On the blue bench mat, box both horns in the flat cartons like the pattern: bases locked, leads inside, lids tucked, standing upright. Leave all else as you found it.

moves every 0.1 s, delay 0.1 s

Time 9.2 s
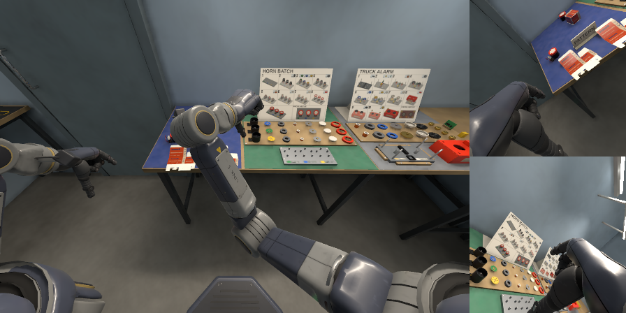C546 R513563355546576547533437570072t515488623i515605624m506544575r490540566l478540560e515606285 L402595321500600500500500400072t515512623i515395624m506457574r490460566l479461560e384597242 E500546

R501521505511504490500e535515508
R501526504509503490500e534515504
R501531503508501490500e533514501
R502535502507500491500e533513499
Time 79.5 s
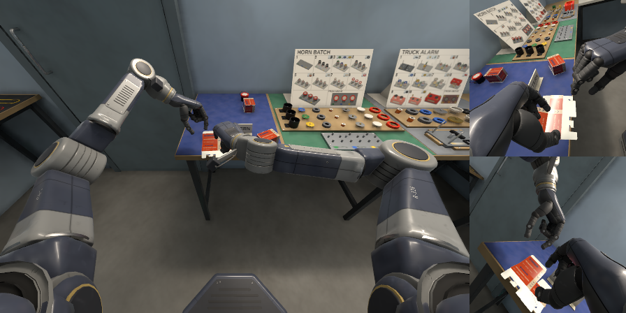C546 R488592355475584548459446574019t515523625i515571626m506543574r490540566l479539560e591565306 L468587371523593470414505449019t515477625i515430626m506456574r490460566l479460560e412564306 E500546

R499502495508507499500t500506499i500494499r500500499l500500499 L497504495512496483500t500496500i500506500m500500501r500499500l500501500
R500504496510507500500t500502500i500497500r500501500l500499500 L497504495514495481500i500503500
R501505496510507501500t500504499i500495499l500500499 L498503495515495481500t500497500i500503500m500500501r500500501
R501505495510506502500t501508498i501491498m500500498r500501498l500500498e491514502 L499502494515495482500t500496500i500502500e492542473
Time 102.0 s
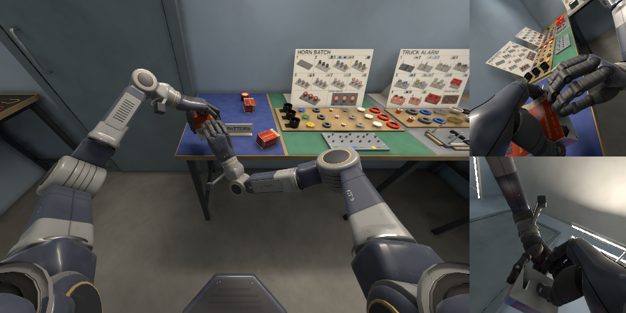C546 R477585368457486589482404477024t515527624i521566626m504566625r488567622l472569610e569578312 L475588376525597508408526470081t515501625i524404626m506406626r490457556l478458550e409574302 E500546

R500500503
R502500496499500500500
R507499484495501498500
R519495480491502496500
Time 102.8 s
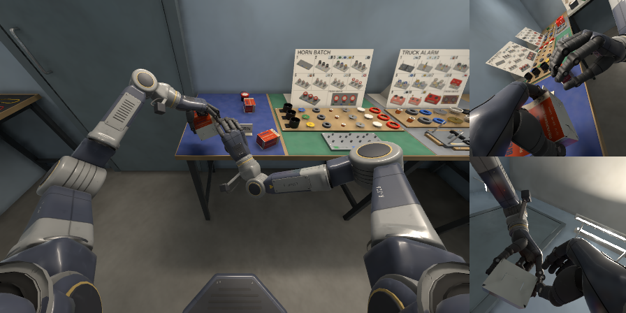C546 R493581364457506590474404494024t515527624i521566626m504566625r488567622l472569610e589566307 L475588376525597508408526470081t515501625i524404626m506406626r490457556l478458550e409574302 E500546

R527491498491499495500
hold
R499499500500500500500
hold
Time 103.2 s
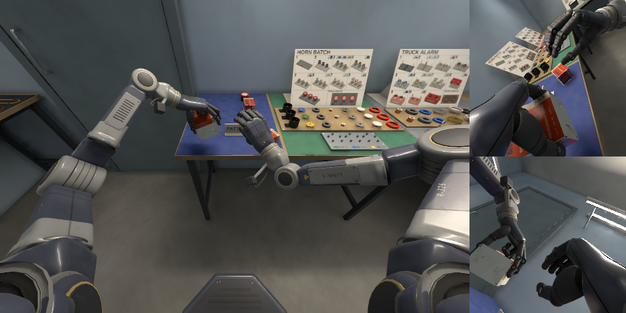C546 R506577364457525587466406510024t515527624i521566626m504566625r488567622l472569610e602550298 L475588377525597508408526470081t515501625i524404626m506406626r490457556l478458550e409574303 E500546

Ri500501500
Rt500493502i499509502m500493495r500497498l500499500
Rt499480502i497523502m501482481r501483488l502490496
Rt500472501i496530500m502477462r502475470l506473482
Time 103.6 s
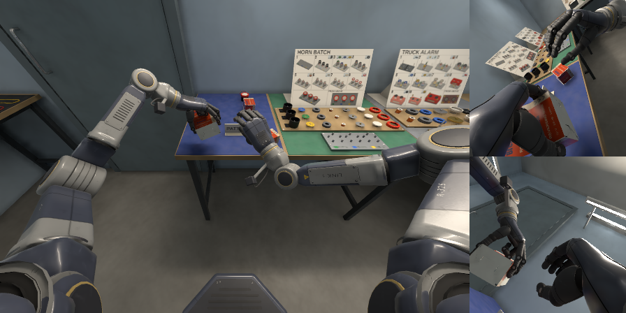C546 R506577364457524587466406510026t515526625i521568626m504565624r488566621l472569610e602551298 L475588377525597508408526470081t515501625i524404626m506406626r490457556l478458550e409574302 E500546

Rt500471498i495527497m501486459r502477455l507470463
Rt501481497i498516496m501495473r502490458l506483456 Lt501488501
Rt500487497i498509497m501500486l502496472
Rl500501486
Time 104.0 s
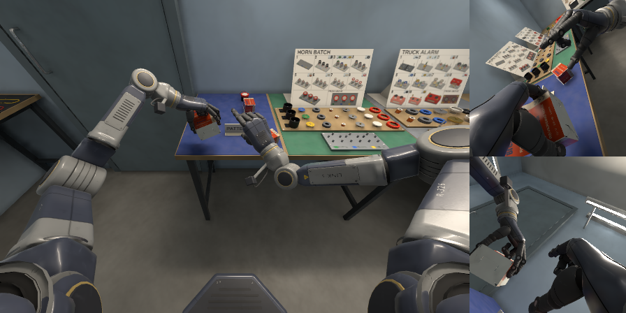C546 R506577364457524587466406510063t515494625i516601625m506543580r490539575l480538575e602551298 L475588377525597508408526470081t515501625i524404626m506406626r490457556l478458550e409574302 E500546

Rm500500496l500501497
Rl500500497
hold
R501499499499504500500t500506501i500493501l500500499 L501500499501499501500
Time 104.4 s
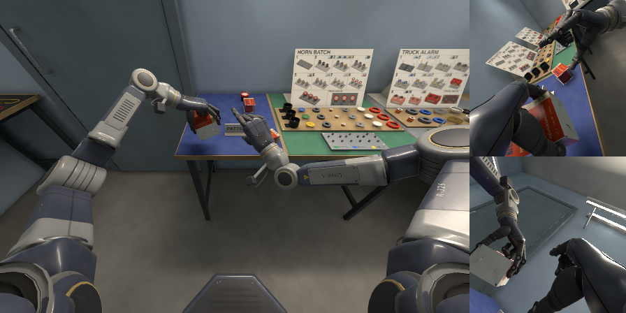C546 R506577364457524587466406510071t515488623i515604624m506543574r491540567l479539561e602551298 L475588377525597508408526470081t515501625i524404626m506406626r490457556l478458550e409574302 E500546

R504498499498512500500t500511501i500488501 L503501499504497505500
R509498500495518500500t500515501i500488500 L504503499508495509500
R516498501490522500500t500512500i500494499e494500505 L506505499512493513500e491495494
R522497502487523500500t500505500e494494504 L508507498515493515500e491492495
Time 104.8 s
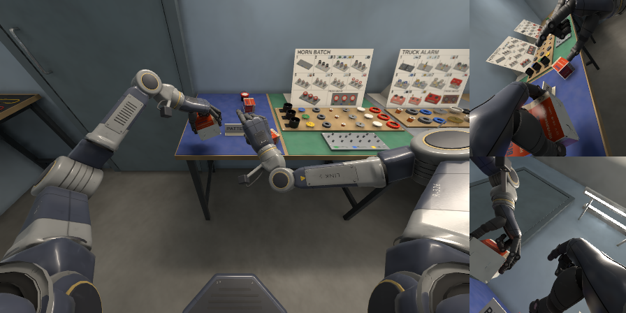C546 R510577365475530592470407522051t515501624i515590626m506543574r491540567l479539560e601553299 L476589377514597517408520467081t515501625i524404626m506406626r490457556l478458550e407574301 E500546

R526497503486522501500t500504500i500497500r499500499e496494503 L508508498517493516500e491491496
R528497504485521503500t500501500i500498500e497494501 L509508499518494515500
R528497505484520504500e499494500 L509508499518495515500
R528497505484518504500e501494498 L508509499518495515500
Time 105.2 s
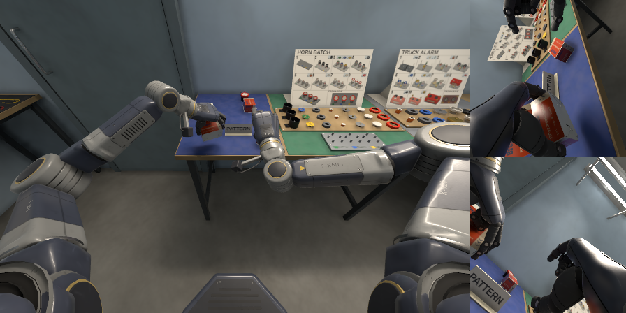C546 R522577366504550586484415550045t515505624i515588625m506543574r490540566l479539560e599550300 L478593378489590542408507461081t515501625i524404626m506406626r490457556l478458550e404570300 E500546

R529497505485516505500e504494496 L508509499518495514500
R530497505485514506500e507494493 L508509499518496514500
R530497504485512506500e511494490 L508510500519497514500
R530497505485509506500e513495487 L507510500519497513500
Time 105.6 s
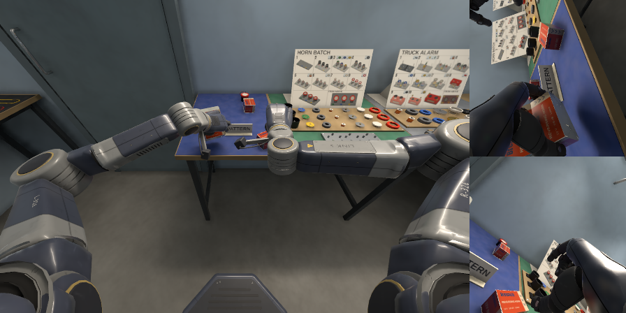C546 R536577368517570569505429570045t515505624i515588625m506543574r490540566l479539560e602547298 L481597379467570563411499455081t515501625i524404626m506406626r490457556l478458550e405568301 E500546

R530497505485507507500e516495484 L507510500520497512500
R531498505484505507500e517495482 L507510501520498512500
R530499506484502506500e517507484 L506510501521498512500
R530499507485499506500e517517485 L506510501521498511500
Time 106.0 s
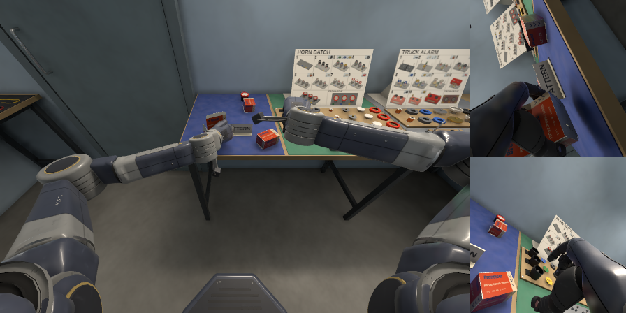C546 R550577370515586549518449584045t515505624i515588625m506543574r490540566l479539560e608545291 L483600380454542578413496451081t515501625i524404626m506406626r490457556l478458550e409574303 E500546

R530502508484497506500e514513486 L506510501521498510500
R530503509484495505500e510505488 L505510501520498509500
R530504509484493504500e507500490 L504511501517499506500
R529503509484492503500e503501496 L502511500512501503500
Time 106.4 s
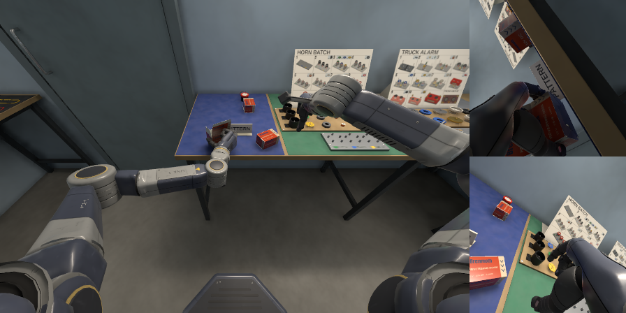C546 R562579374505596526516473595045t515505624i515588625m506543574r490540566l479539560e614550284 L486605381448510585415500448081t515501625i524404626m506406626r490457556l478458550e415583304 E500546

R526503509484490502500 L501511499
R522503508486488501500 L500511499
R516503505490486500500 L499509499
R509501502494487500500 L499505499
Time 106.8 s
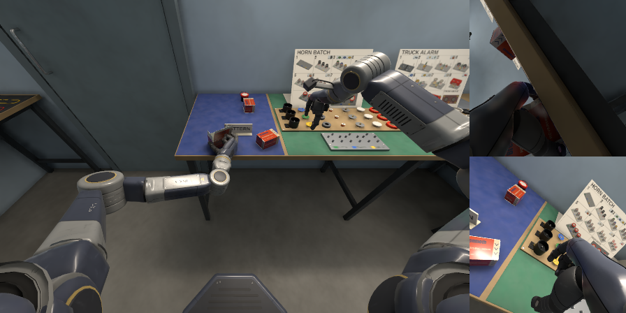C546 R573580377500600504501496600045t515505624i515588625m506543574r490540566l479539560e615551284 L486609381449503586414502449081t515501625i524404626m506406626r490457556l478458550e417588303 E500546

R503500500497493500500
hold
hold
hold
hold
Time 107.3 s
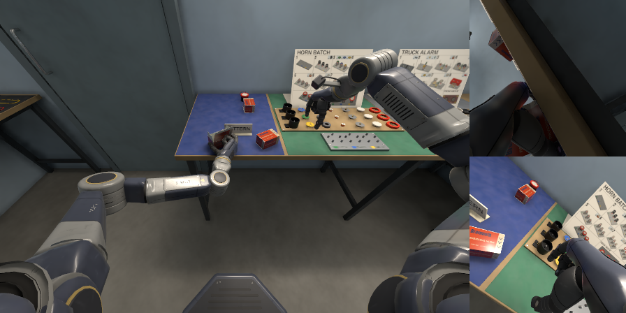C546 R575581377499600500492500600045t515505624i515588625m506543574r490540566l479539560e614552285 L486610381449503586414502449081t514501624i524404626m506406626r490457556l478458550e417589303 E500546

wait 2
R498499499
hold
Lt503488501i499504500
hold
Lt501503500i500502501m500495500
Lt500504500i501493499m500493500
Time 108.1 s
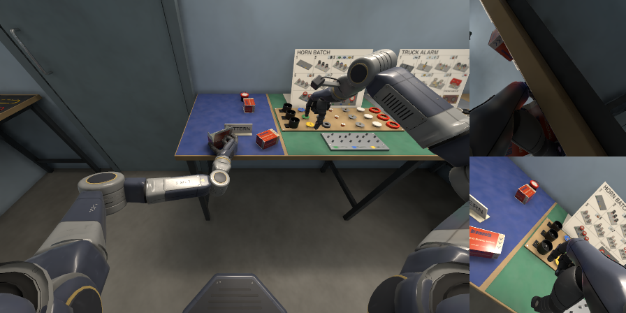C546 R575581377499600500492500600045t515505624i515588625m506543574r490540566l479539560e614552285 L486610381449503586414502449080t514501624i523405626m506406626r490457556l478458550e417589303 E500546

Lt499507499i502494499m501493500
Lt498507498i503494498m501493499
L499499500t498508498i502494498m501493499
R500499499 Lt499507498i499493498m499493499
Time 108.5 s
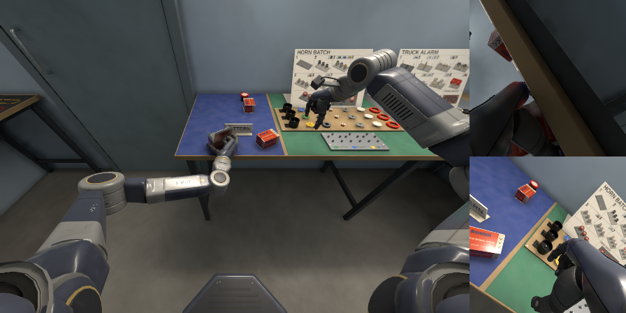C546 R575581377499600500492500600045t515505624i515588625m506543574r490540566l479539560e614552285 L486610381449503586414502449096t513509623i525398624m507397625r490457556l478458550e417589303 E500546

Lt500506499i497494498m498493499
Lt501506498i497495498m498493498
Lt500505498i498496498m499494498
Lt500505498i499498499m499495499
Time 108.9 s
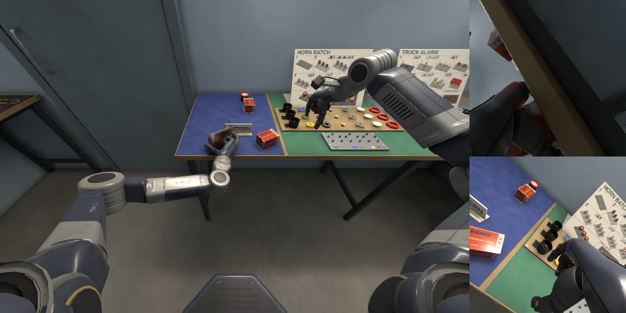C546 R575581377499600500492500600045t515505624i515588625m506543574r490540566l479539560e614552285 L486610381449503586414502449096t513517621i523390622m505388624r490457556l478458550e417589303 E500546

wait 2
Lt500502499m500498500
hold
Lm500498500
Lm500498500
L498499499
Lm500498500
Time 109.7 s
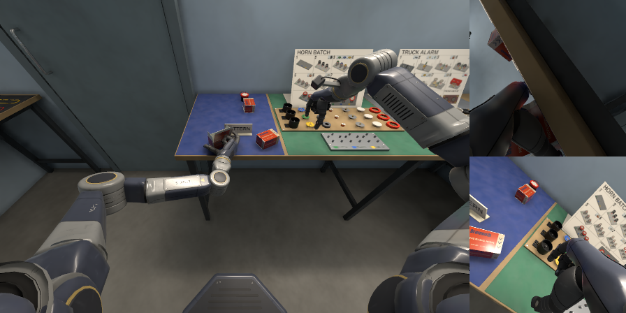C546 R575581377499600500492500600045t515505624i515588625m506543574r490540566l479539560e614552285 L486610381449503586414502449096t513522619i522389621m504382623r490457556l478458550e417589303 E500546

Lm500499500
hold
hold
L503499493
L507497486
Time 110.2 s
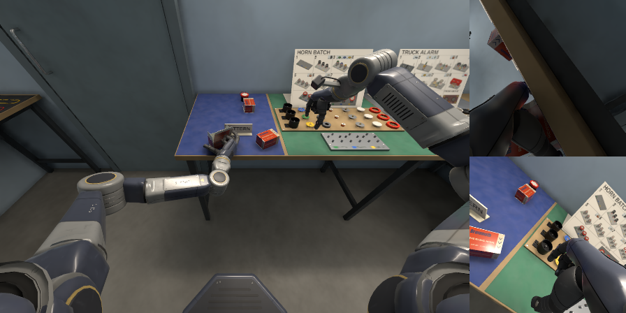C546 R575581377499600500492500600045t515505624i515588625m506543574r490540566l479539560e614552285 L486610381449503586414502448096t513522619i522389621m504380623r490457556l478458550e417589302 E500546

L512494478
L515489472
L512482471495500497500
L505475473489500493500
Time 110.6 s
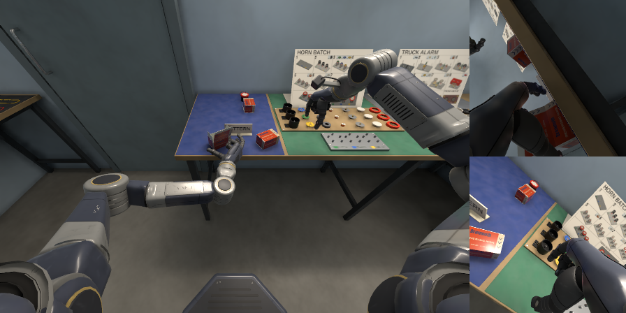C546 R575581377499600500492500600045t515505624i515588625m506543574r490540566l479539560e614552285 L492607371449504586414502449096t513522619i522389621m504380623r490457556l478458550e419590303 E500546

L495468478486503489500
L488464482485507487500e472483492
L485463484484508487500
L484464484483508487500
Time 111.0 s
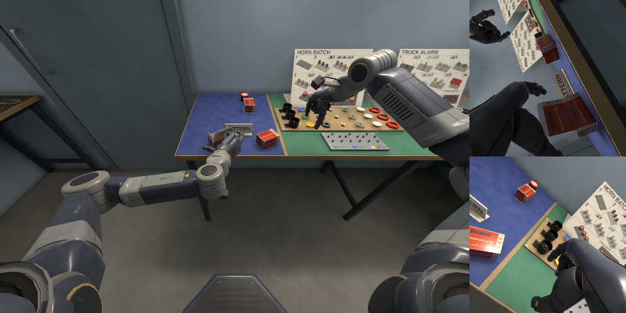C546 R575581377499600500492500600045t515505624i515588625m506543574r490540566l479539560e614552285 L490594362458531585411506454096t513522619i522389621m504380623r490457556l478458550e413586301 E500546

R499500501500498500500 L480470486481508488500
R499499503500496500500 L474477488480508489500
R499499506501494500500 L467484490479506489500
R499499509501492500500 L462490493478505489500
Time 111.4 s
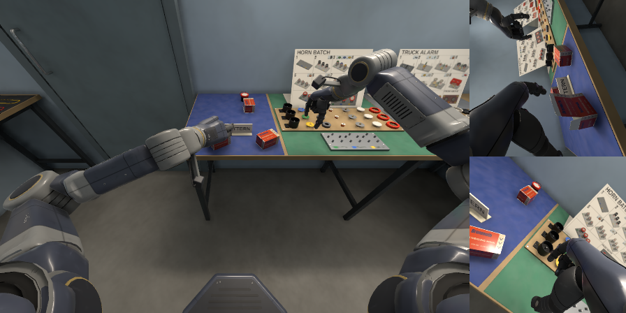C546 R575581379499600500487500599045t515505624i515588625m506543574r490540566l479539560e614553286 L480583356476560576408510463096t513522619i522389621m504380623r490457556l478458550e398578294 E500546

R499499511500490500500 L460492494476504490500
R500499513500488500500 L460492495474503490500e483489480
R500500513500488500500 L461492495473501490500e489490487
R500500513500488500500 L461493496472499490500e495492495
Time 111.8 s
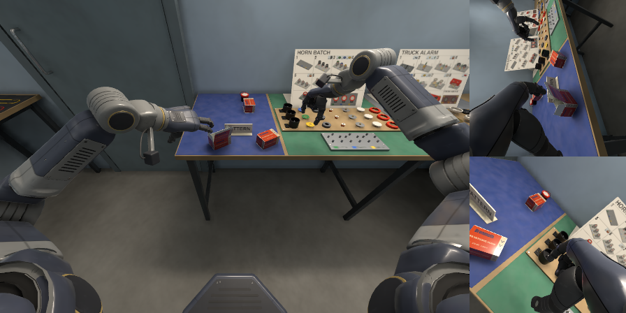C546 R575581384499600500471500596045t515505624i515588625m506543574r490540566l479539560e611555290 L464580352491586550407511464096t513522619i522389621m504380623r490457556l478458550e388573282 E500546

R500499513501488500500 L461494496471498490500e499490501
R500499512501488500500 L461494495470497490500
R500499511500489500500 L461494495469496490500
R500500510500491500500 L461495496469495490500
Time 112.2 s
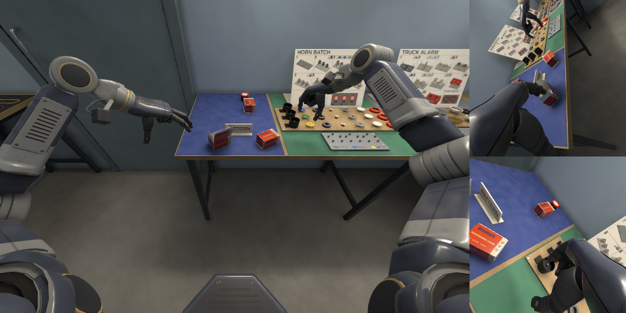C546 R575581389499600500456500590045t515505624i515588625m506543574r490540566l479539560e605555296 L449577349503599514410508458096t513522619i522389621m504380623r490457556l478458550e386569280 E500546

R500500507500494499500 L465496497471494490500
R500499503501496500500 L472498496475493492500e505490509
R500498500501498500500 L484499497485495496500e503493505
L495499498e502496504
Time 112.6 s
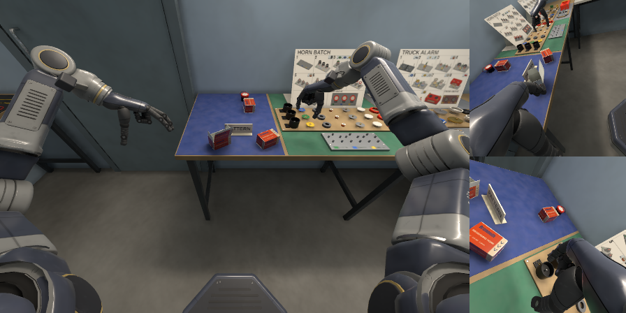C546 R575581393499600500446500584045t515505624i515588625m506543574r490540566l479539560e601555300 L434576346520593470415501447096t513522619i522389621m504380623r490457556l478458550e388565283 E500546

hold
hold
hold
hold
L501500499500500500500
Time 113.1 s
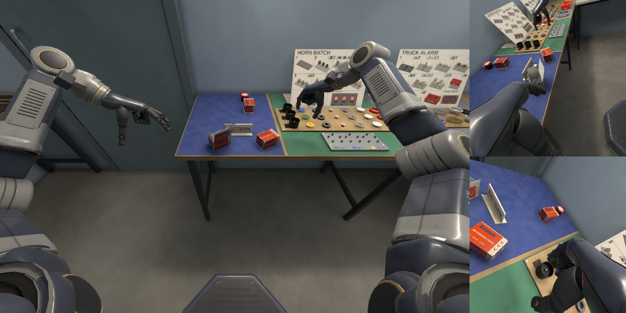C546 R575581393500600500447500584045t515505624i515588625m506543574r490540566l479539560e600555300 L433576346520593469415500447096t513522619i522389621m504380623r490457556l478458550e388565284 E500546

hold
L501500499
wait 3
Lt500499501i499501501m500508502
Lt501496502i497503502m500537501r500500501l500500501
Lt502493503i495504502m501568478r500502504l501501503
Lt502492504i494505502m502563457r500504505
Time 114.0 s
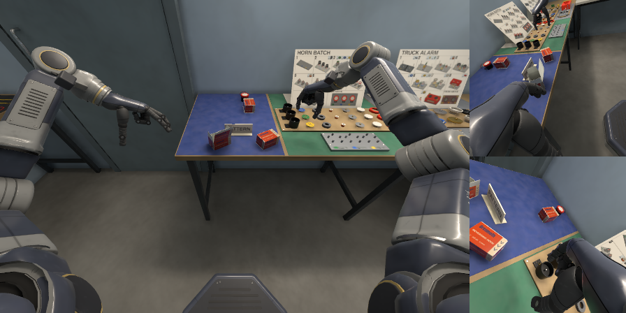C546 R575581393500600500447500585045t515505624i515588625m506543574r490540566l479539560e600555300 L434576346520593469415500447096t513521620i521389622m504392625r490457556l478458551e388565284 E500546

Lm502538453r500501504l501502507
Lm501511472r500500503l500501504
Lr500500502
Lm500500496r500500502l500500502
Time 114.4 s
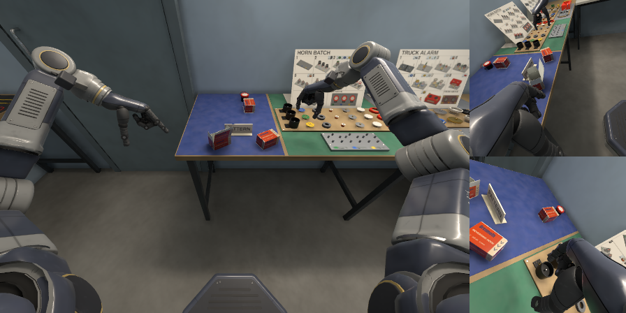C546 R575581393500600500447500585045t515505624i515588625m506543574r490540566l479539560e600555300 L434576346520593469415500447073t515513623i515394624m506455581r490460561l479460556e388565284 E500546

Lm500500498r500500502
Lr500500502
Lr500500502
Lr500500502l500501501
hold
hold
Ll501500500
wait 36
B504496505
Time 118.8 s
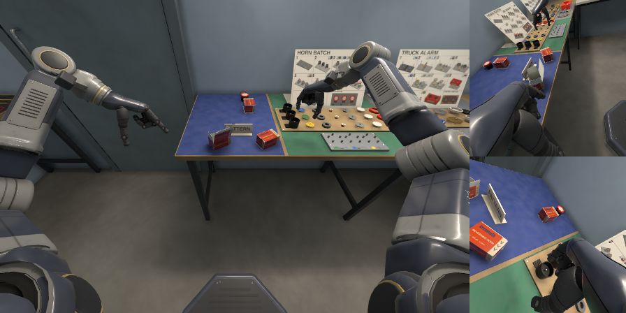C546 R575581393500600500447500585045t515505624i515588625m506543574r490540566l479539560e600555300 L434576346520593469415500447072t515512623i515395624m506456574r490460566l479461559e388565284 E500546

B511490512
R501501501 B520484521
B528478529
B535472536
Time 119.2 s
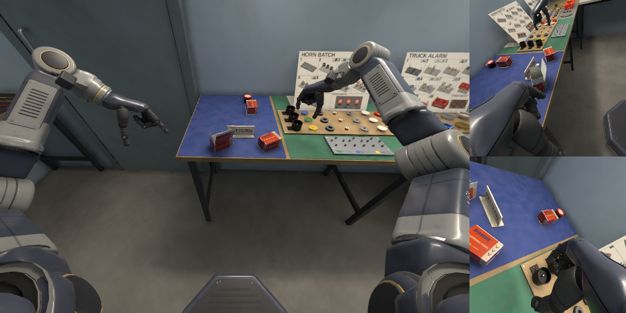C546 R575581394500600501447499585045t515505624i515588625m506543574r490540566l479539560e601555304 L434576347520593469415501447072t515512623i515395624m506456574r490460566l479461559e389565285 E500546

B540467542
B544464547
B548462550
B551460553
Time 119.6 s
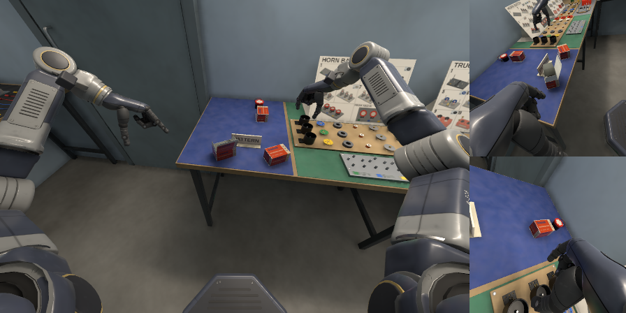C546 R575581394500600500447500585045t515505624i515588625m506543574r490540566l479539560e601555305 L434576347520593469415500447072t515512623i515395624m506456574r490460566l479461559e389565285 E500546

B552459554
B551460554
B549461551
B546464548
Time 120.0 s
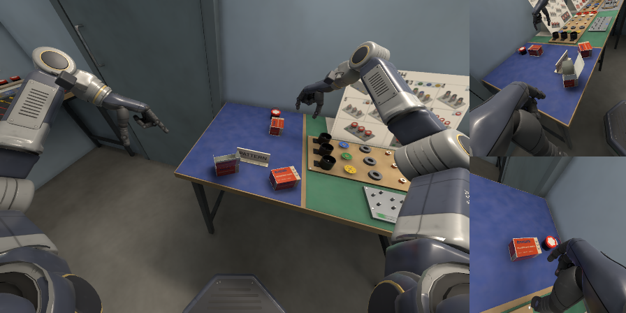C546 R575581393500600500447500584045t515505624i515588625m506543574r490540566l479539560e600555305 L434576346520593469415500447072t515512623i515395624m506456574r490460566l479461559e389565284 E500546

B542467543
B536471538
B529476531
B521483523
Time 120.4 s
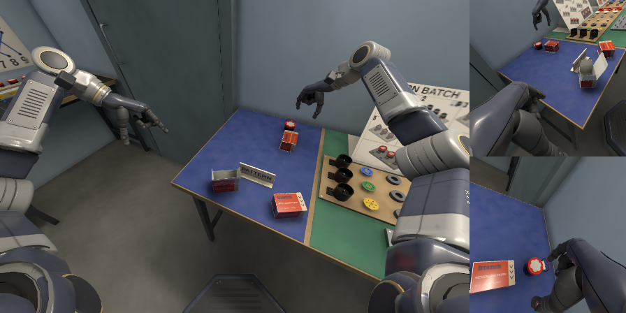C546 R575581393500600500446500584045t515505624i515588625m506543574r490540566l479539560e600555299 L433576346520593469415500447072t515512623i515395624m506456574r490460566l479461559e387565283 E500546

B513489514
B506495506
hold
hold
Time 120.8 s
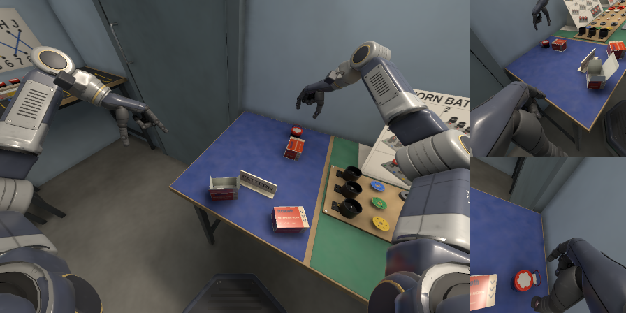C546 R575581393500600500447500584045t515505624i515588625m506543574r490540566l479539560e600555299 L433576346520593469415500447072t515512623i515395624m506456574r490460566l479461559e387565283 E500546

hold
hold
hold
hold
